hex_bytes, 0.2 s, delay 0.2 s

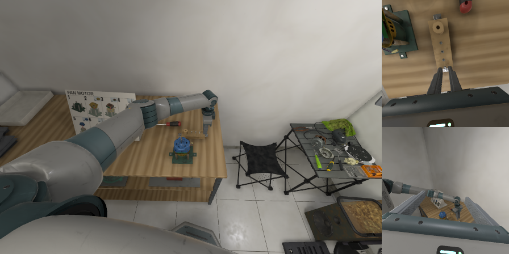R 406 209 208, -80 7 60, 59 27 76, 128. L 89 742 575, 0 100 0, 2 0 100, 19. Base. Head 16 51. Camera 1643, 0 77 63, 100 0 0

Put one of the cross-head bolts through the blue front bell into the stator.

800800800800800800000800800800800800800D8F800800800800800
